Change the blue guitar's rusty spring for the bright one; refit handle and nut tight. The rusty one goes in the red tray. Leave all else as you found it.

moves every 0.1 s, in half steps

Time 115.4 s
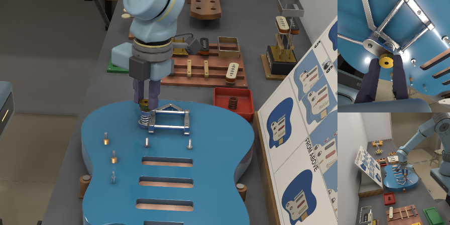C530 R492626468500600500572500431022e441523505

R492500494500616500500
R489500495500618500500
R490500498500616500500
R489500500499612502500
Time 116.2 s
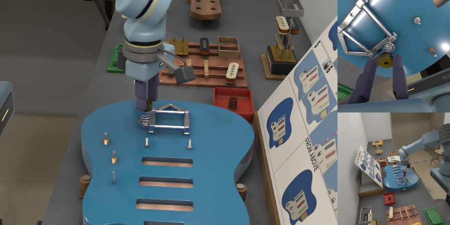C530 R489626467500600500452500412028e443538525

hold
R499500502500500500500
hold
hold
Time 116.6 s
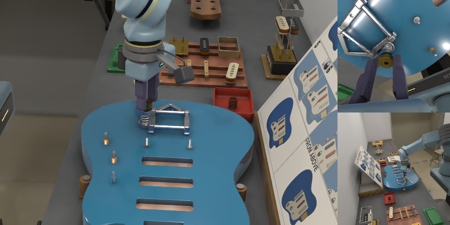C530 R488626467501600500452500413028e443538525

R501502498500472500500
R504502495502444501500
R509502495501416503500
R512500498500394500500
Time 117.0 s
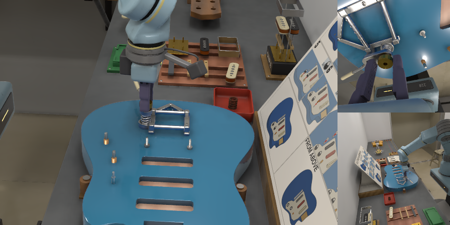C530 R490626467500600500498500400028e443533519

R512500503500384500500
R512500503500384500500
R512500507502384501500
R509498508502384501500
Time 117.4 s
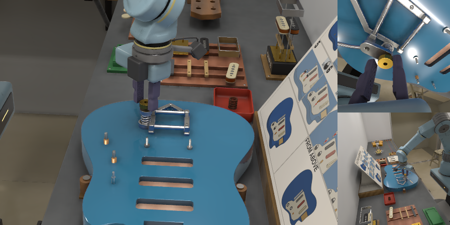C530 R492626468500600500577500436028e442524507

R509498510500384500500
R505500513500386500500
R503500514500386500500
R499500513500386500500
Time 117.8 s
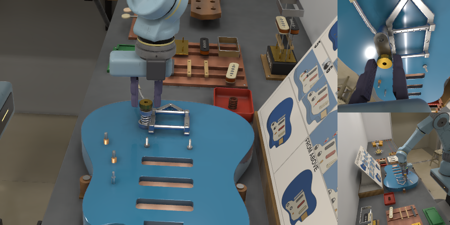C530 R493626471500600500598500517028e440519496

R494500513502384501500
R493500512502384501500
R492500509500386500500
R488500508500386500500
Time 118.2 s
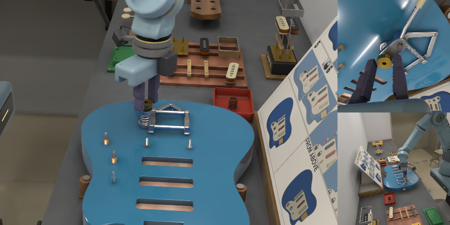C530 R492626473500600500549500587028e438516487

R487500505500384500500
R487500501500386500500
R486500498502386501500e492492468
R487498494502386501500e493492466
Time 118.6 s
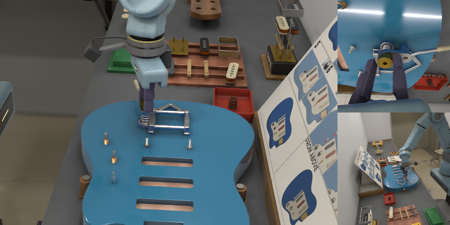C530 R489626473500600500464500593028e437513479

R488500493500386500500
R491500492501384498500
R493500491503384499500
R495500487500384500500
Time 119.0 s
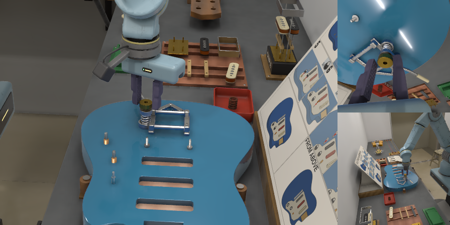C530 R487626471500600500405500532028e435512470

R497500486500384500500
R499500487502386501500
R504500486502386501500
R507500488501388498500
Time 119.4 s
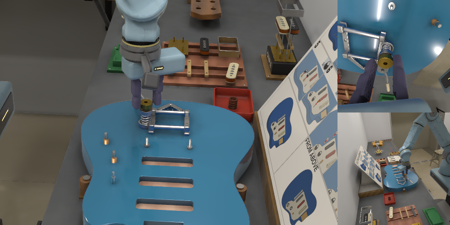C530 R487626468500600500415500448028e436513460

R507500494501408498500
R505500498500432500485
R504500500500466500500e502502494
R503500499502490501500
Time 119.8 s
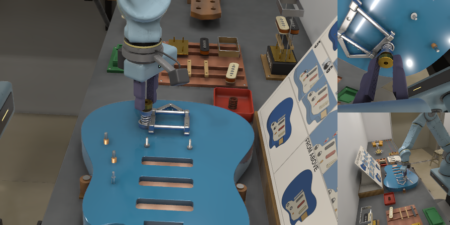C530 R488626468500600500444500417023e436514456

hold
R502500501500500500500
hold
hold
hold
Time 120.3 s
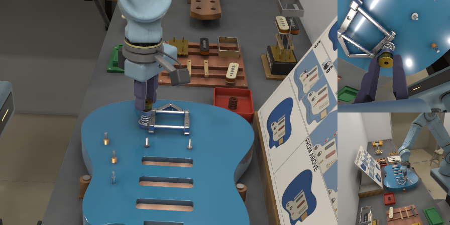C530 R488626468500600500444500417022e436514456

R499500502500526500500
R497500503500556500500
R496500505498584499500
R496500509498604499500
